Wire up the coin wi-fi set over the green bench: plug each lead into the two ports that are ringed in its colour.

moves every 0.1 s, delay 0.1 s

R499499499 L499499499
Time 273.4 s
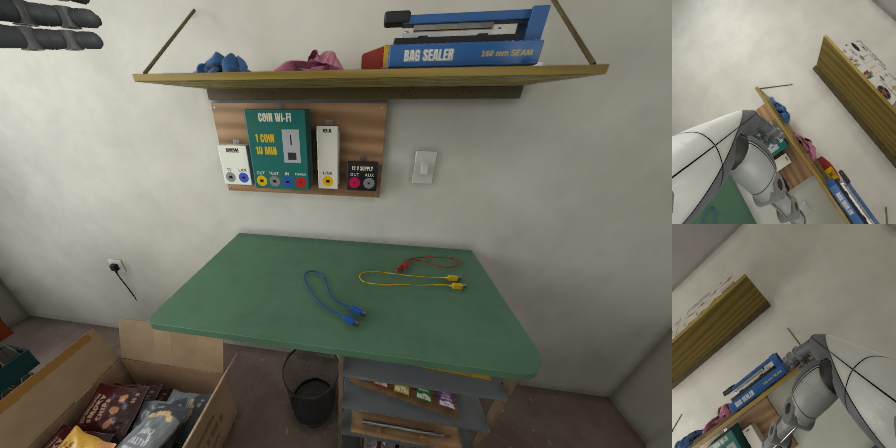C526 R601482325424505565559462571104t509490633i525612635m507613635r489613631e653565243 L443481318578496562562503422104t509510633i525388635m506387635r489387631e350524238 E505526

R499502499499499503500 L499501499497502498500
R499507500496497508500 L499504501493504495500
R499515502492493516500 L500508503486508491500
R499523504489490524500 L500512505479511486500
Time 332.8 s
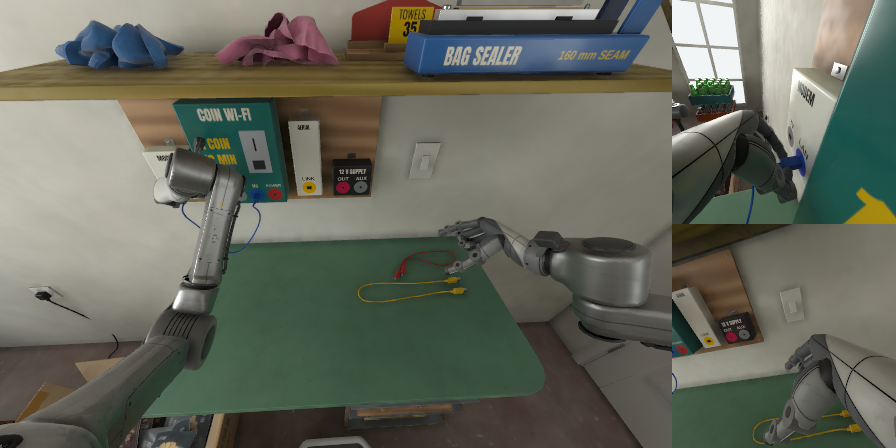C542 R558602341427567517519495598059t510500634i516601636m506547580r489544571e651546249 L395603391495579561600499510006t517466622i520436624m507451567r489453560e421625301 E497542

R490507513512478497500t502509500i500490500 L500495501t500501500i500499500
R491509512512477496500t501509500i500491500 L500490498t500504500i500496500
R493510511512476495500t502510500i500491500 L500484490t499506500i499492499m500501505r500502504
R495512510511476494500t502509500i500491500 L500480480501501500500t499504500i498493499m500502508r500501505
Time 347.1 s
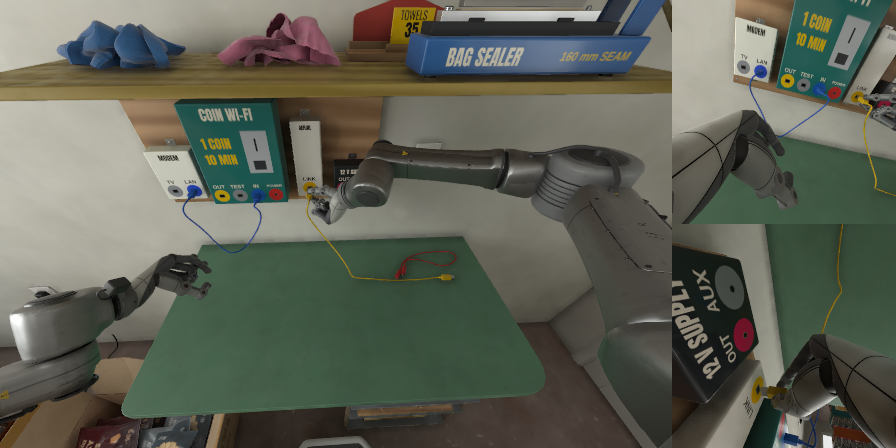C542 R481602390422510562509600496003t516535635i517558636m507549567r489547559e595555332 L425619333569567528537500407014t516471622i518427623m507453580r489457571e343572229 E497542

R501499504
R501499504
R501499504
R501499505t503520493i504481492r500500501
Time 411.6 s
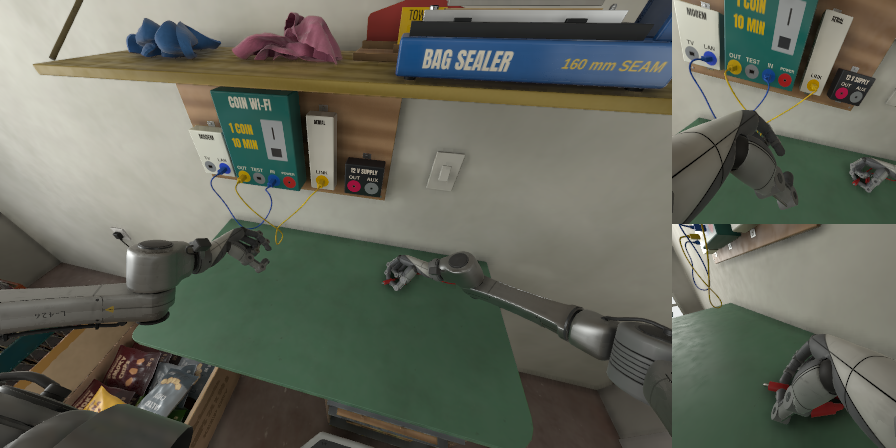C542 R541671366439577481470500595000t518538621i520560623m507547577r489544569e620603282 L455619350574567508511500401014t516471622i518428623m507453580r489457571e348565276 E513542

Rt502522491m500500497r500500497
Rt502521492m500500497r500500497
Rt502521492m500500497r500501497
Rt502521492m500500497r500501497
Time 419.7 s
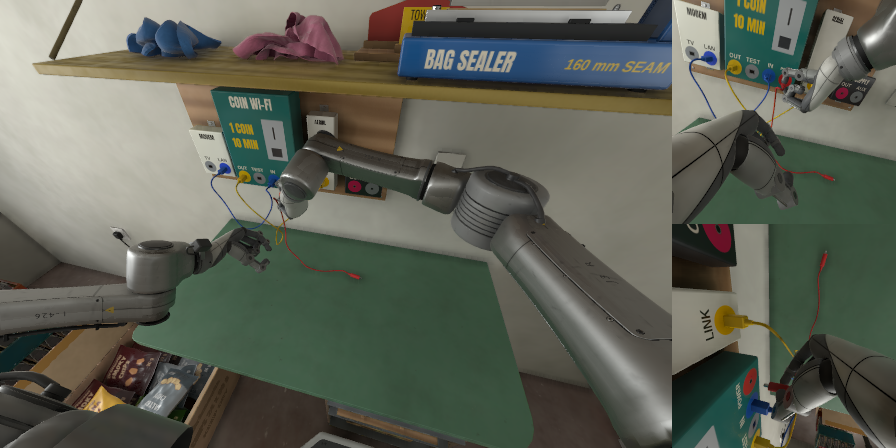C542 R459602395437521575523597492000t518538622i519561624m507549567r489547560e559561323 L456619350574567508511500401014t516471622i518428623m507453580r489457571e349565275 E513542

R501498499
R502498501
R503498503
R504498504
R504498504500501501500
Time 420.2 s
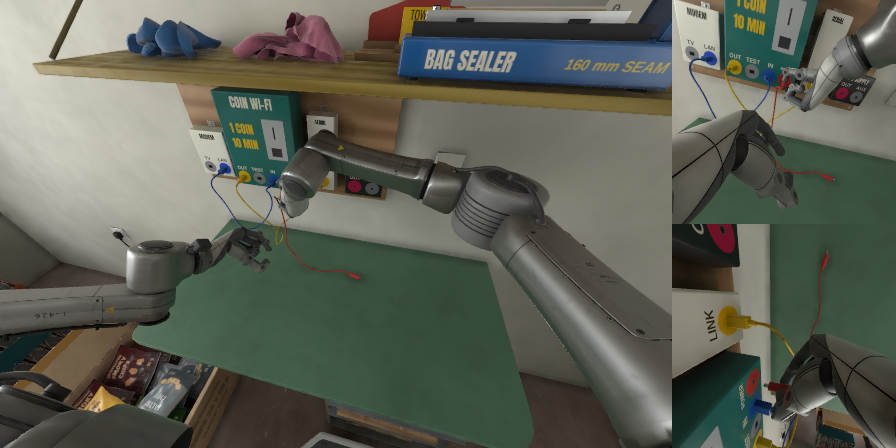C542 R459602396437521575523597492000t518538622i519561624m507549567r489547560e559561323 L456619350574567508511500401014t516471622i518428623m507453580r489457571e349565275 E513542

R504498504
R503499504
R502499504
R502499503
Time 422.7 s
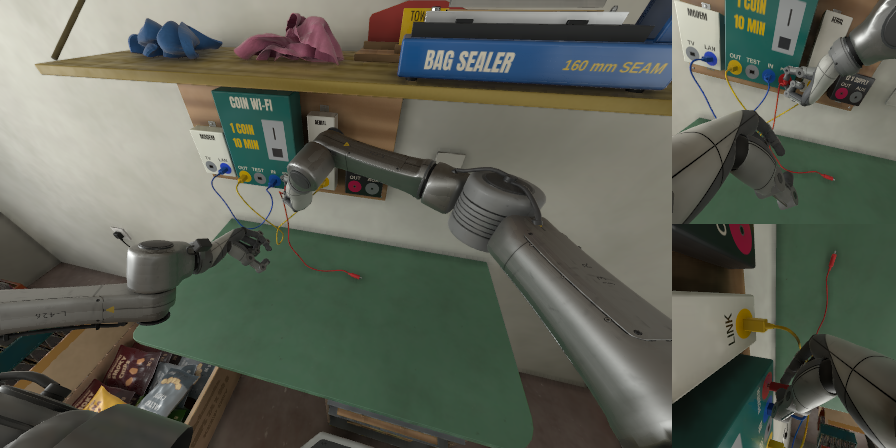C542 R461601402437521575522597491000t518539622i519561623m507549567r489547560e558561324 L456619350574567508511500401014t516471622i518428623m507453580r489457571e349565276 E513542

R504499509
Rt502521491
R504500508t502521491
Rt502521491
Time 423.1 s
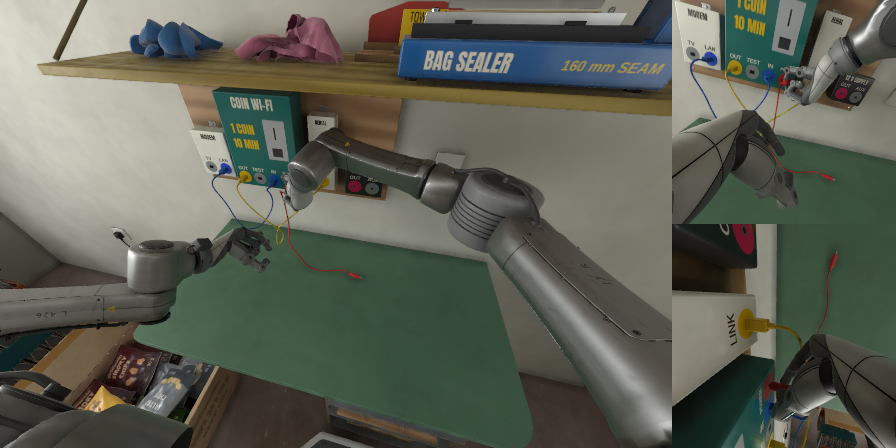C542 R462601403437521575522597491000t518539621i519561623m507549567r489547560e558562324 L456619351574567508511500401014t516471622i518428623m507453580r489457571e349565277 E513542

Rt502521491
Rt502521491
R504500508t502521491
R505500510t502521491
R505500511t502521491
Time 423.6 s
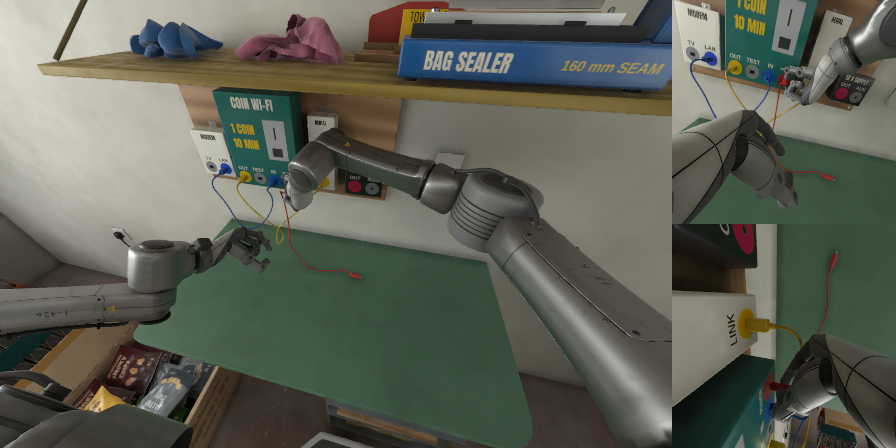C542 R462602403437521575522597491000t518539621i519561623m507549567r489547560e558562324 L456619351574567508511500401014t516471622i518428623m507453580r489457571e349566277 E513542

R505499512t502521491
R506499511501501500500t502521491
R507499512t502521491
R507499513t502521491
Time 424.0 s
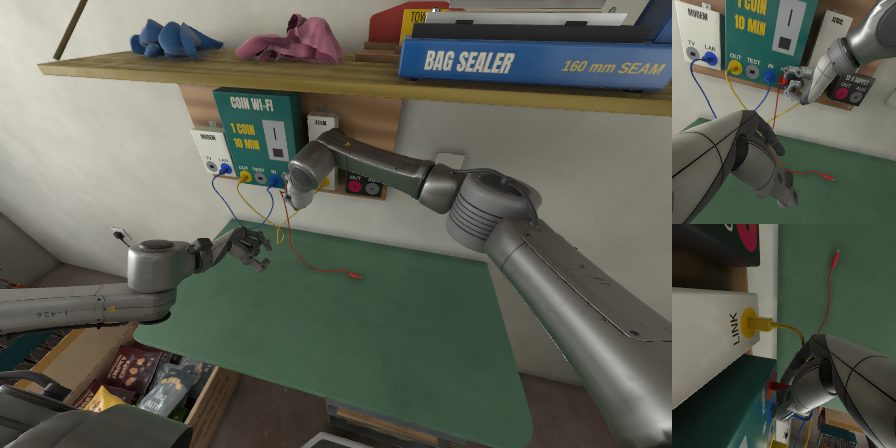C542 R462602405437521575522597491000t518539621i519561623m507549567r489547560e558562325 L456619351574567508511500401014t516471622i518428623m507453580r489457571e349566277 E513542

R507499515t502521491i504479488
R507499515500501500500t502521492
Rt502521492
Rt502521492
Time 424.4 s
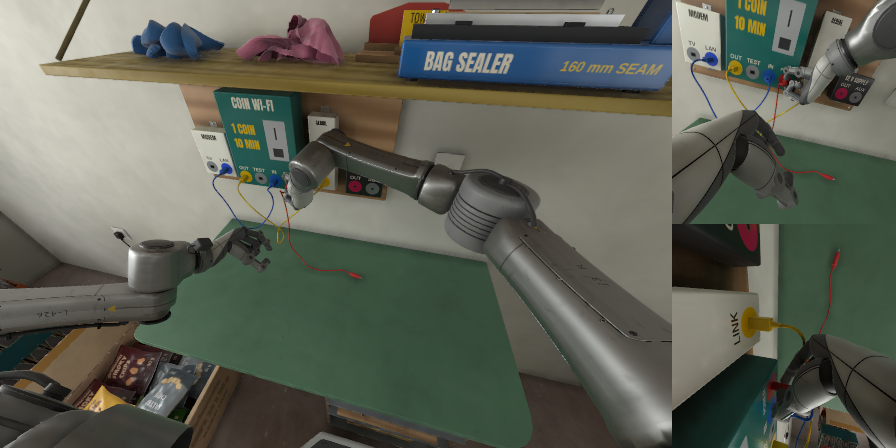C542 R462602405437521575522597491000t518539621i519561623m507549567r489547560e557562325 L456619351574567508511500401014t516471622i518428623m507453580r489457571e349566278 E513542

Rt502521492
R502501502500500500500t502521492
Rt502521492
Rt502521491
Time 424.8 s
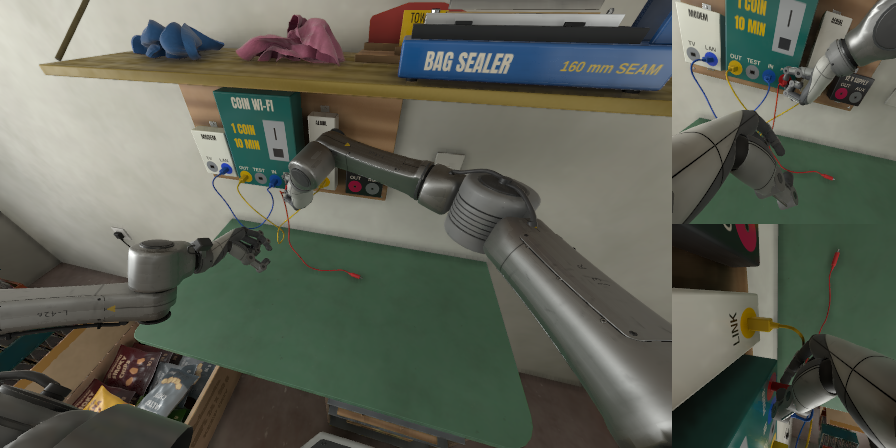C542 R462602405438521575522597492000t518539622i520560623m507549567r489547560e558562325 L456619351574567508511500401014t516471622i518428623m507453580r489457571e349566278 E513542

Rt502522491
Rt502522491
R500499499t502522491
Rt502522491
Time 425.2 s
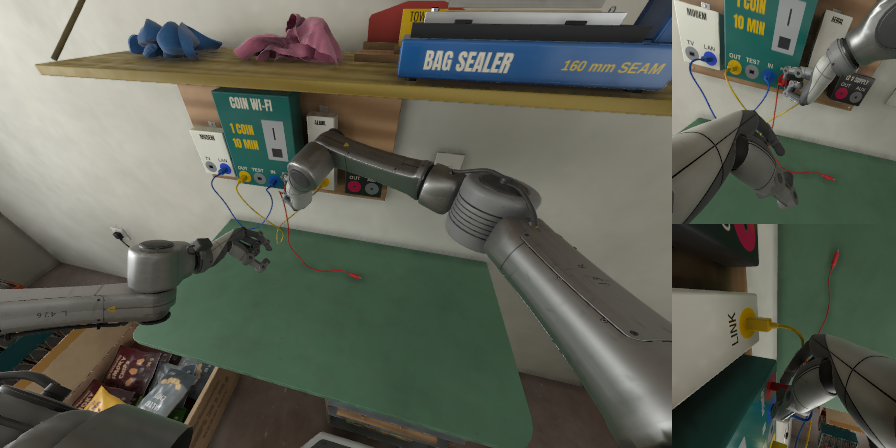C542 R461602404437521575522597491000t518539622i520560623m507549567r489547560e557562324 L456619351574567508511500401014t516471622i518428623m507453580r489457571e349565277 E513542

Rt502521491
Rt502522491
R500499498t502522491
Rt502521491
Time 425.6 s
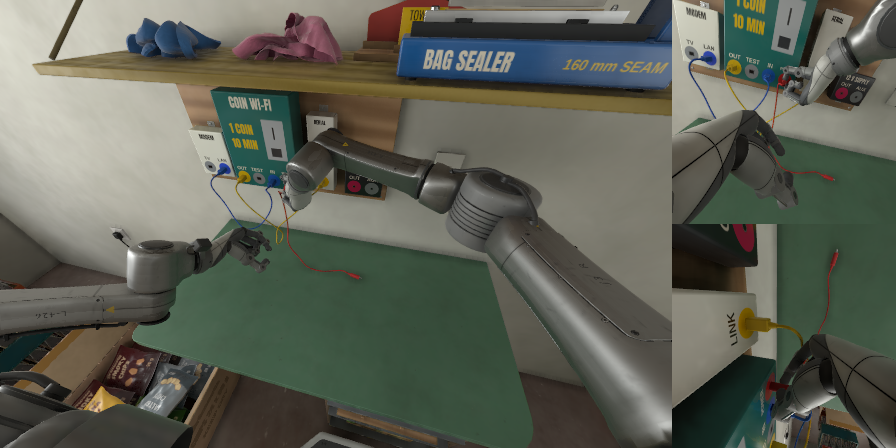C542 R461602403437521575522597491000t518539622i520560623m507549567r489547560e557562323 L456619350574567508511500401014t516471622i518428623m507453580r489457571e349565276 E513542

Rt502521491
Rt502521491
Rt501515494i502485492 L501501498501500500500
Rt500505499i500495498 L503508496503500501500
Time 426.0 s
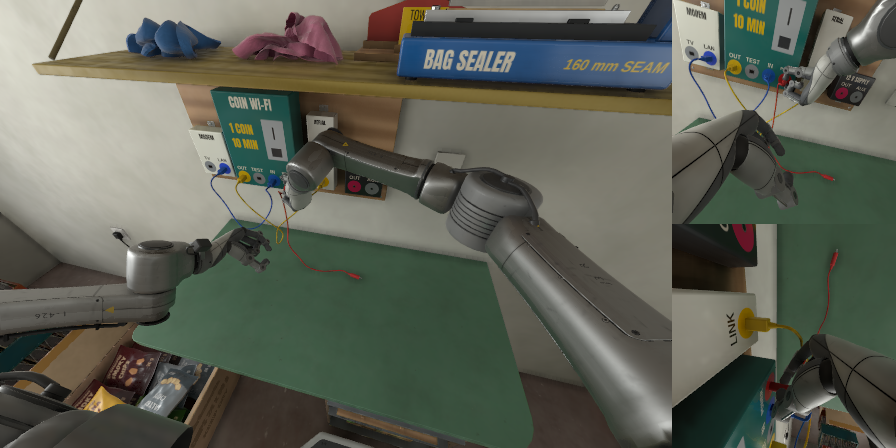C542 R461602403438521575522597491000t518539622i520560623m507549567r489547560e557561323 L456619350574567508511500401014t516471622i518428623m507453580r489457571e349565275 E513542

Rt500499500i499500500 L506518493507500503500
Ri499500500 L510532488512501506500
R502498500t500499499i500500499 L513543484516502508500e512569478
R508496504i500500499 L515548478518503510500e518570471
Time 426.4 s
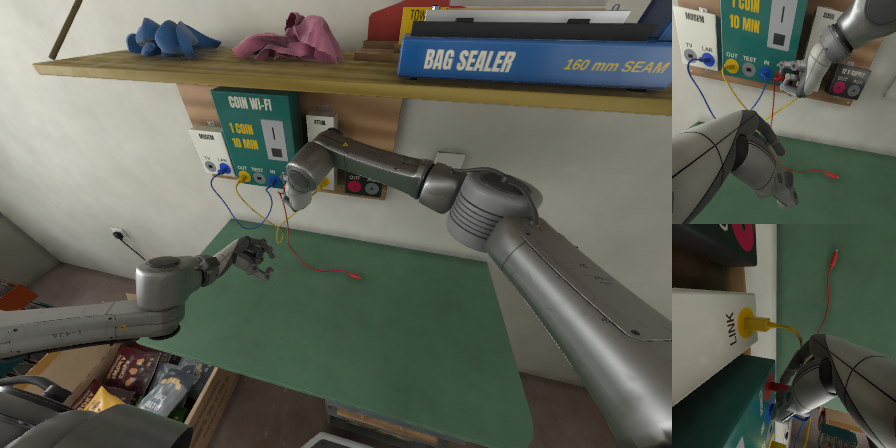C542 R461602402437521575522597491002t517537622i520562624m507549567r489547560e557561323 L458627348571569514510510401014t516471622i518428623m507453580r489457571e350580272 E513542

R514495506t499497500i499503499 L518547476518505511500e521562470
R518493495t499493501i498508500m500499504r500498504 L524540481513509512500
R517492481t499492500i498512500m500499506r500499505 L529531491506512512500
R515490471499501502500t499495500i497511500m500500506r500499507 L535520509498515509500
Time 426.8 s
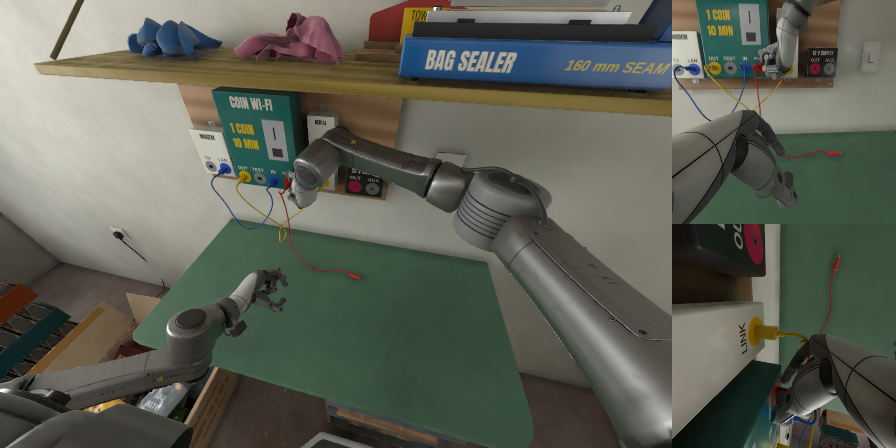C542 R465600403437521575522597491007t517534622i519566623m507548568r489546561e562561323 L465647340561575526499534406014t516471622i518428623m507453580r489457571e359605262 E513542

R513489465497502506500m500500507r500499506 L538511525492515506500
R514490463494503511500i500499500m500500506r500499505 L539506539487514504500
R518492464490503516500m500499505r500499504 L539504545485512501500e527473584
R523496466488504520500 L538503548485511499500e533471578
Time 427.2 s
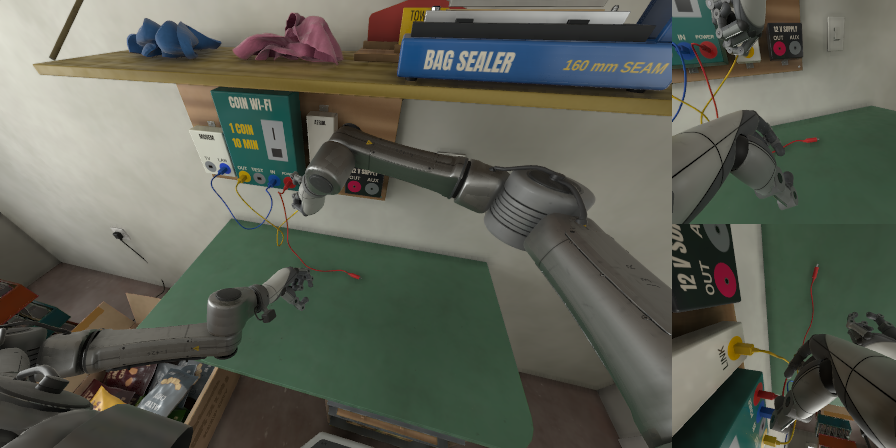C542 R471596390438519576513598487017t516529622i517576623m507548577r489544569e574560322 L481655348557582507476525406014t516471622i518428623m507453580r489457571e366605288 E513542

R527498468487505522500i500498501 L536503549486509499500e537471570
R528499469486506522500 L534504547488507499500e541472562
R527500470485507522500 L530503543489506499500
R527501472484507522500 L522502533492504499500
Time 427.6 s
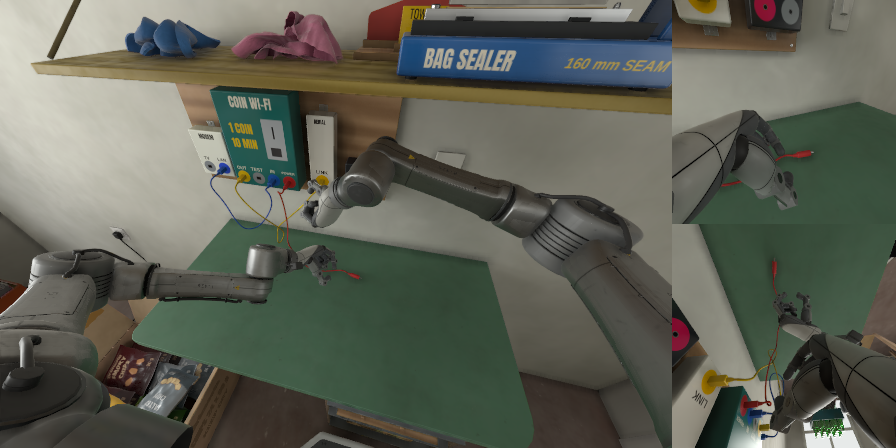C542 R481595377439515578482593469015t516529622i518572624m507547580r489544571e592571315 L497658366558579482462507408014t516471622i518428623m507453580r489457571e381594317 E513542

R527502474483507521500 L513500522495502499500
R527502474483507521500 L506499510498501500500
R527501475483507520500
R528502477483508519500
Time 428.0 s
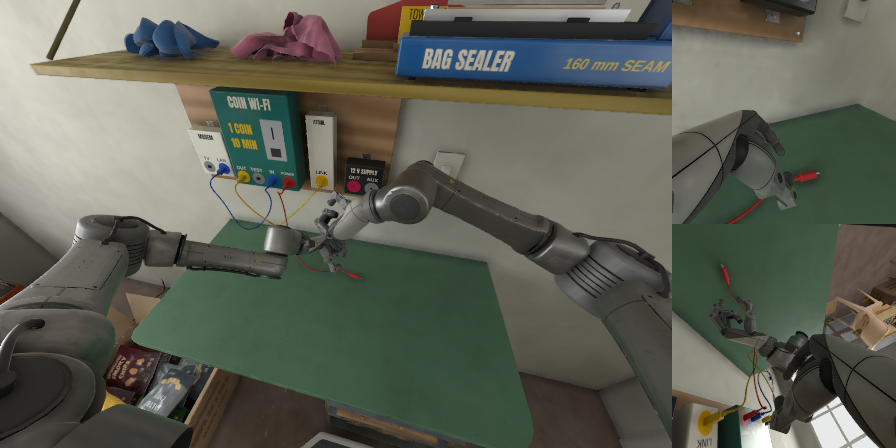C542 R493596366443516581452573452015t516529622i518572624m507547580r489544571e606584303 L503659376558577472457499409014t516471622i518428623m507453580r489457571e391586328 E513542

R528503479482509519500
R528503480482509519500
R528503481482509519500
R528504482482509518500
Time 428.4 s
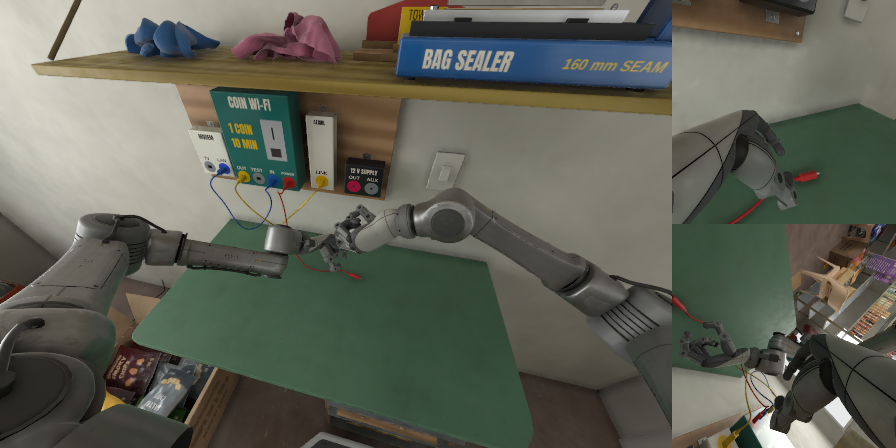C542 R505598357449523583429543444015t516529622i518572624m507547580r489544571e617595290 L503659377558577473458500409014t516471622i518428623m507453580r489457571e391586329 E513542

R528504483481509517500
R527504483481509517500
R525504486483508515500
R515502491490505509500
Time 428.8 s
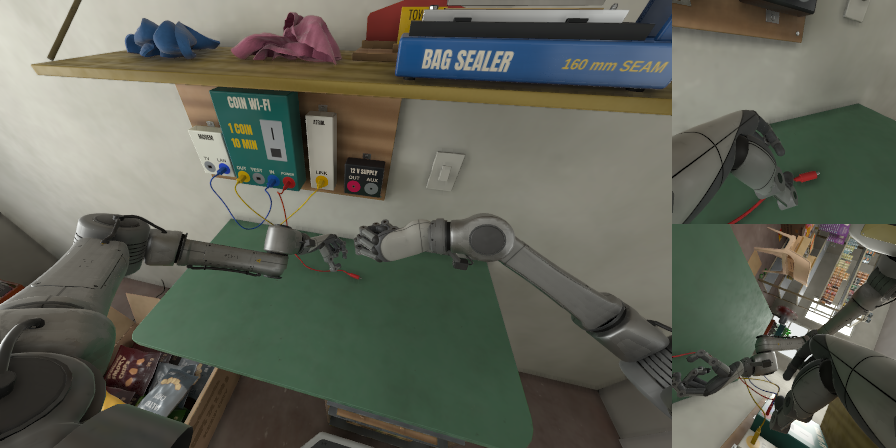C542 R517600350453533582415507448015t516529622i518572624m507547580r489544571e625604275 L503659377558577473458500409014t516471622i518428623m507453580r489457571e391586329 E513542

hold
hold
hold
hold
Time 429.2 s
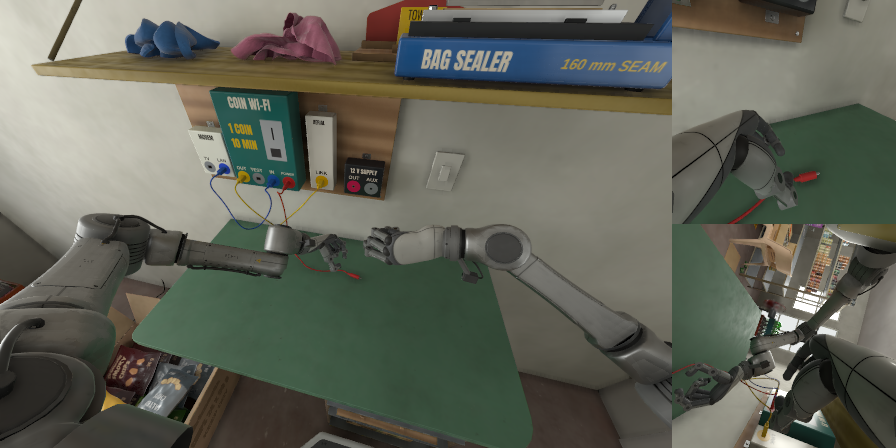C542 R521601348454537581413495452015t516529622i518572624m507547580r489544571e626606269 L503659377558577473458500409014t516471622i518428623m507453580r489457571e391586329 E513542

R502500497499501502500
R511501493492504507500
R522503489484508512500
R527505487481510515500
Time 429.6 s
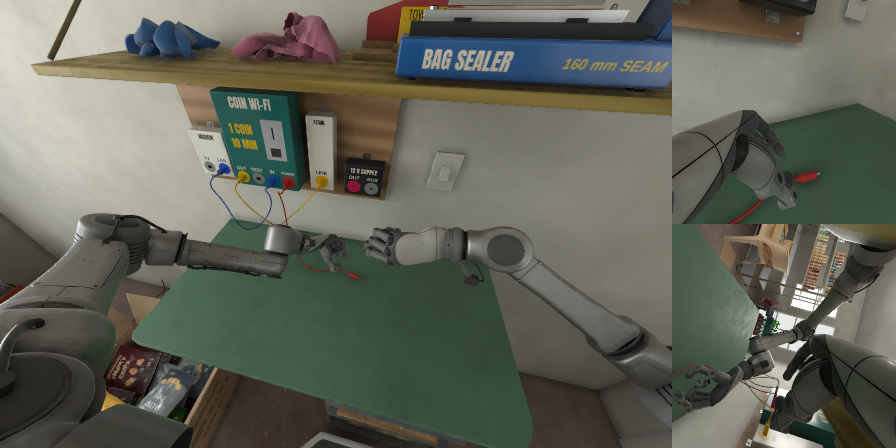C542 R522601347454539580412489454015t516529622i518572624m507547580r489544571e627607267 L503659377558577473458500409014t516471622i518428623m507453580r489457571e391586329 E513542

R527505487481510516500
R527505488481510516500
R526505489481511515500
R526506490481511515500
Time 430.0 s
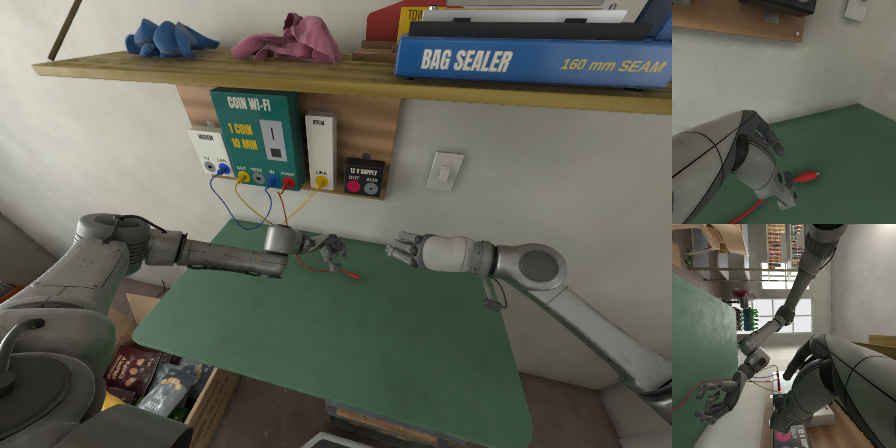C542 R534604342455551573413459475015t516529622i518572624m507547580r489544571e632611252 L503659377558577473458500409014t516471622i518428623m507453580r489457571e391586329 E513542

R525506490481511515500
R525506490481511515500
R525506491481512514500
R525506492481512514500
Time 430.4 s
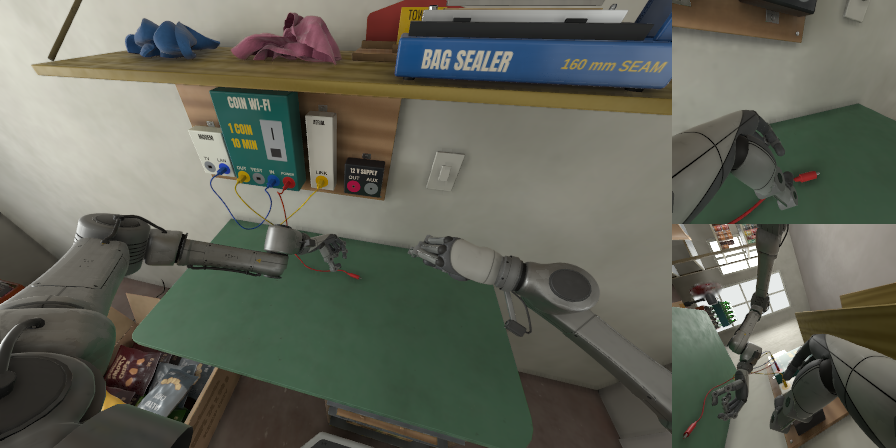C542 R545607338454561565423437504015t516529622i518572624m507547580r489544571e635611238 L503659377558577473458500409014t516471622i518428623m507453580r489457571e391586329 E513542

R524506492481512514500
R524506491481513514500
R523506491481513514500
R523506492482514514500
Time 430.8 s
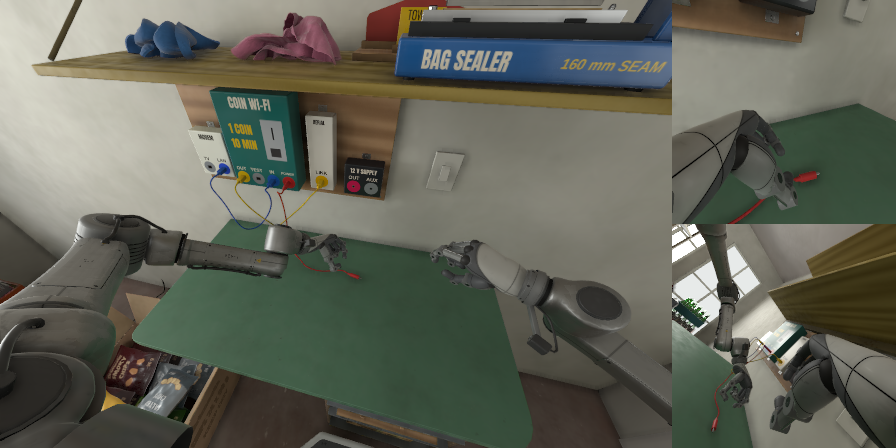C542 R556610334451568554441428537015t516529622i518572624m507547580r489544571e639606227 L503659377558577473458500409014t516471622i518428623m507453580r489457571e391586329 E513542

R522506493482514514500
R521505492483514514500
R521505492483515514500
R520506492483515513500
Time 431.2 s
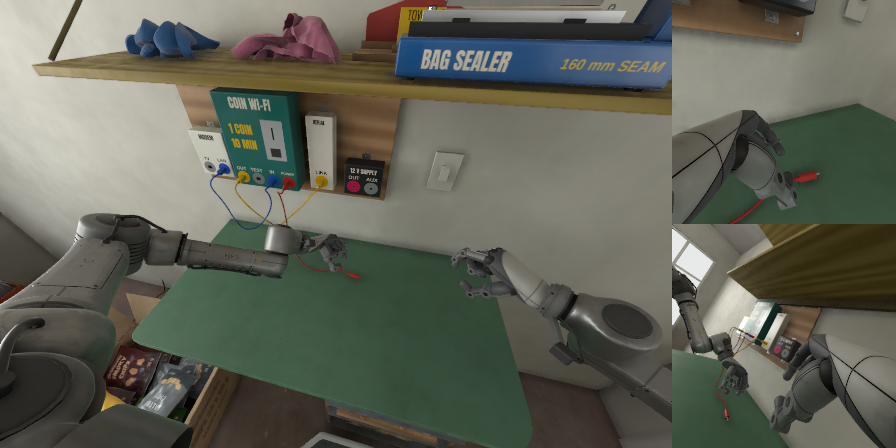C542 R565613331446571546467432565015t516529622i518572624m507547580r489544571e643598218 L503659377558577473458500409014t516471622i518428623m507453580r489457571e391586329 E513542

R520506492483515513500
R519505492483516513500
R518505491483517513500
R517504491483517512500
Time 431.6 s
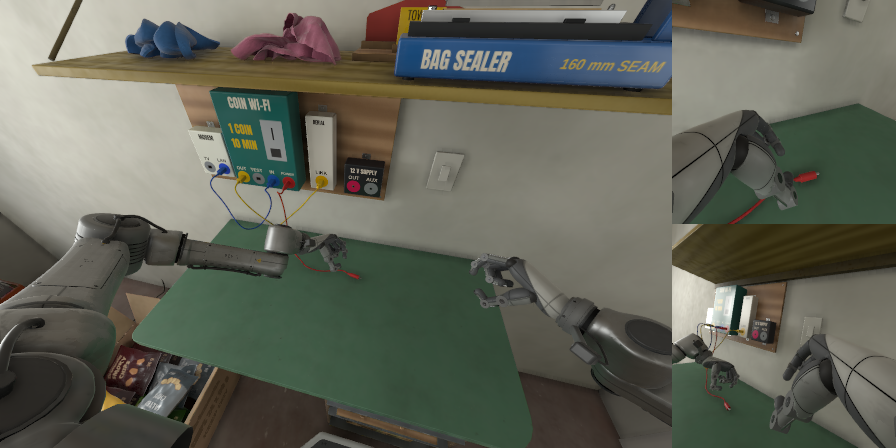C542 R574616328441570540497448586015t516529622i518572624m507547580r489544571e647586211 L503659377558577473458500409014t516471622i518428623m507453580r489457571e391586329 E513542

R516504491484517512500e508464499
R515503491484517512500e507465499
R515503491485518512500e505468500
R513502490485517510500e504469501
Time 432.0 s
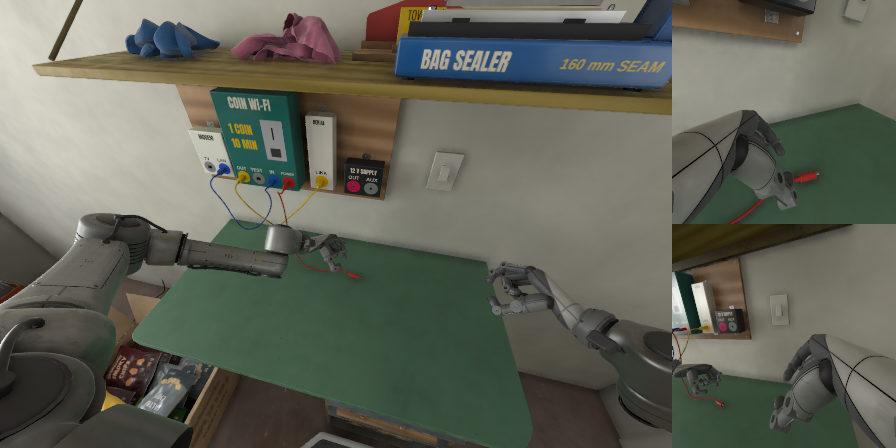C542 R581618324438568538527473592015t516529622i518572624m507547580r489544571e650572209 L503659377558577473458500409014t516471622i518428623m507453580r489457571e391586329 E513542

R511502490486516509500e502475503
R508502492489513507500e502481504
R506500495493509504500
R503499498497504502500
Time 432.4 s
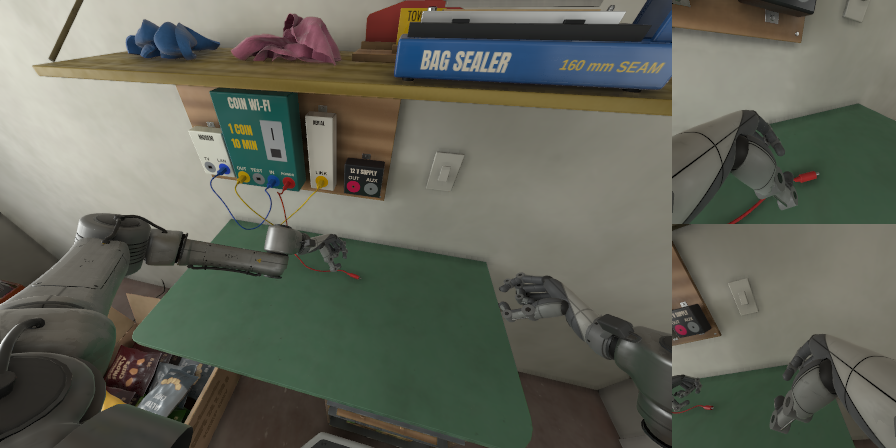C542 R587618321437567540551497586015t516529622i518572624m507547580r489544571e651561209 L503658377558577473458500409014t516471622i518428623m507453580r489457571e391586330 E513542

hold
hold
hold
hold
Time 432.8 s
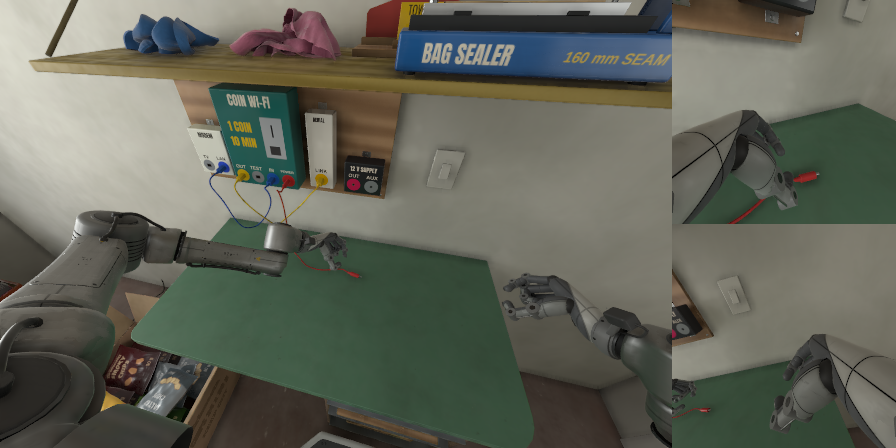C542 R587617321437567540554500584015t516529622i518572624m507547580r489544571e651558210 L503657377558577473458500409014t516471622i518428623m507453580r489457571e391585330 E513542

hold
R498499499
L499500499
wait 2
L499499500
hold
L501501498
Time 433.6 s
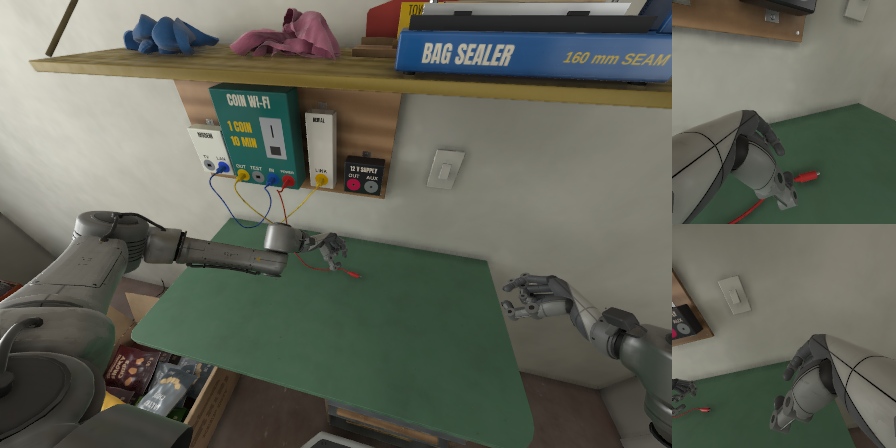C542 R587617321437567540554500584015t516529622i518572624m507547580r489544571e651558210 L503657377558577473458500409014t516471622i518428623m507453580r489457571e391585330 E513542

L504503496
L509507493
L514511491500500499500
L516514491
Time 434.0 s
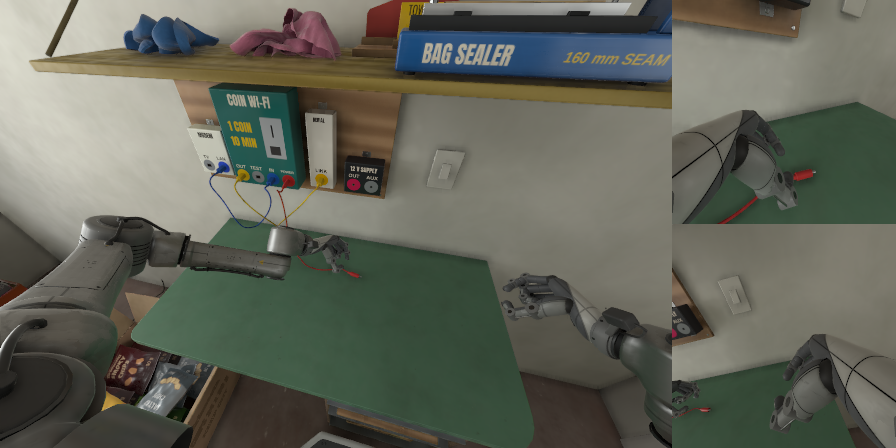C542 R587617321437567540554500584015t516529622i518572624m507547580r489544571e652558210 L506660375558577472458499409014t516471622i518428623m507453580r489457571e392588329 E513542

L514516491
L510515493
L505514495501500500500
L502510498
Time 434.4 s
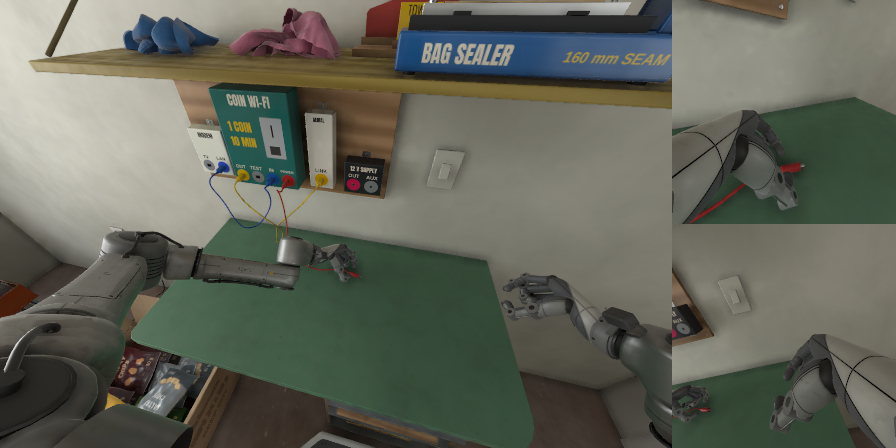C542 R587617321437567540554500584015t516529622i518572624m507547580r489544571e651558210 L511667372558576472458500409014t516471622i518428623m507453580r489457571e396596328 E513542

L500506499
L499502500
L499501499
Lt500500501
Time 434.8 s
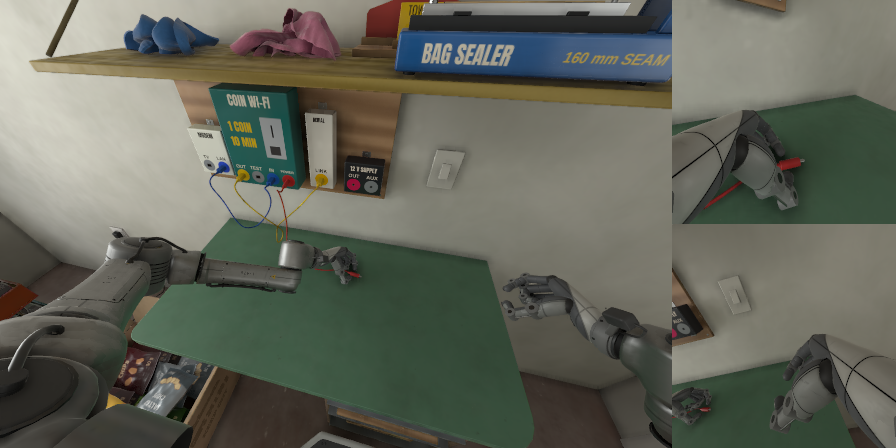C542 R587617321437567540554500584015t516529622i518572624m507547580r489544571e651558210 L512669372558577473458500409014t516471622i518428623m507453580r489457571e397599327 E513542

hold
hold
hold
Lt500498501i500502501
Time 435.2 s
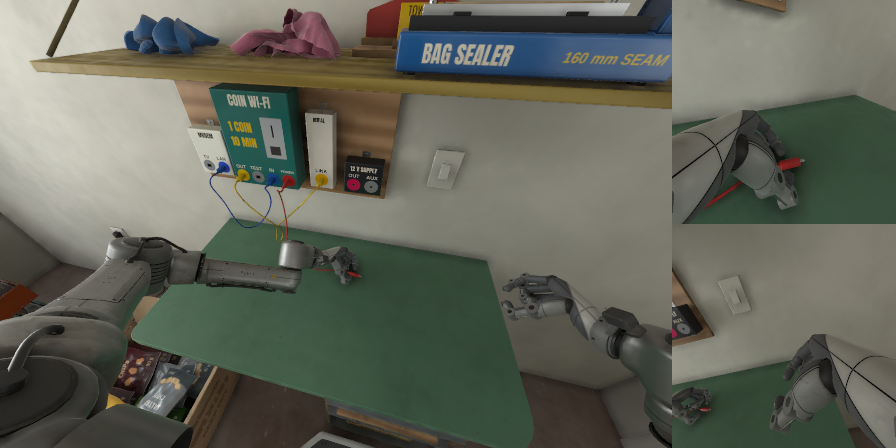C542 R587617321437567540554500584015t516529622i518572624m507547580r489544571e652558210 L512669372558577473458500409014t516470622i518428623m507453580r489457571e397599327 E513542

Lt501496501i500504501
Li500505500
Lt501495500i501506500
Lt501495500i501505500
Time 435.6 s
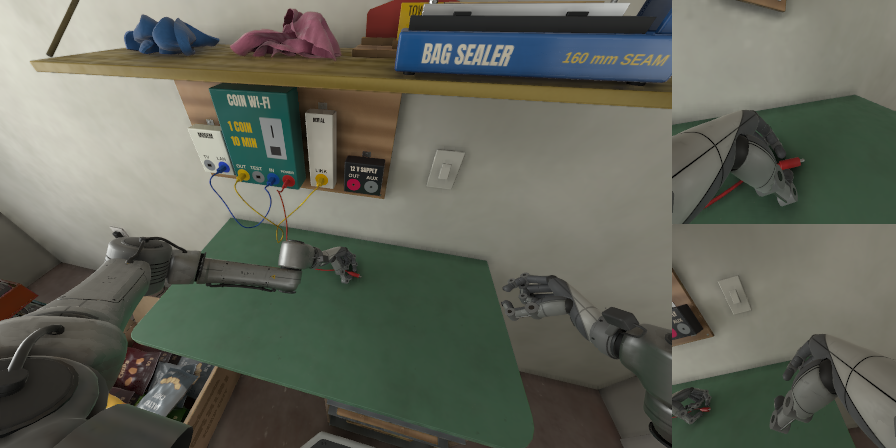C542 R587617321437567540554500584015t516529622i518572624m507547580r489544571e652558210 L512669372558577473458500409009t517467622i518432624m507453580r489457571e397599327 E513542

Lt501495500i501505500
Lt501496500i500505500
Lt501496500i500505500
Lt501494498i501506497
